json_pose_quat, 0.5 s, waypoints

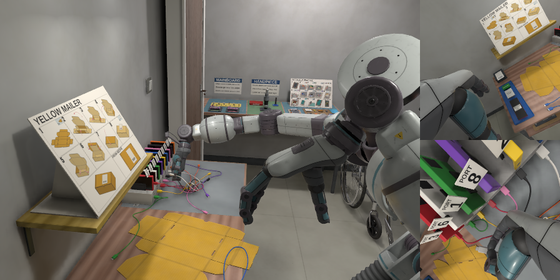R 831 -398 113, -8 98 -17, 17 -15 -97, 0, tips 24 48 134, 28 64 136, 9 54 87. L 458 449 479, 0 0 -100, -100 0 0, 119, tips 21 14 152, 30 -130 154, 6 -130 154. Base. Camera 566 998 825, 7 -94 -35, -100 -8 2
{"right": {"position": [0.831, -0.398, 0.113], "rotation": [0.645, -0.758, -0.093, -0.023], "gripper": 0.000, "thumb": [0.024, 0.048, 0.134], "index": [0.028, 0.064, 0.136], "middle": [0.009, 0.054, 0.087]}, "left": {"position": [0.458, 0.449, 0.479], "rotation": [0.000, -0.709, 0.706, 0.000], "gripper": 0.119, "thumb": [0.021, 0.014, 0.152], "index": [0.030, -0.130, 0.154], "middle": [0.006, -0.130, 0.154]}, "base": [0.000, 0.000, 0.000]}

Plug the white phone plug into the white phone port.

{"right": {"position": [0.867, -0.394, 0.095], "rotation": [0.705, -0.702, 0.015, -0.099], "thumb": [0.025, 0.052, 0.132], "index": [0.029, 0.059, 0.133], "middle": [0.009, 0.054, 0.089]}, "base": [0.000, 0.000, -0.001]}
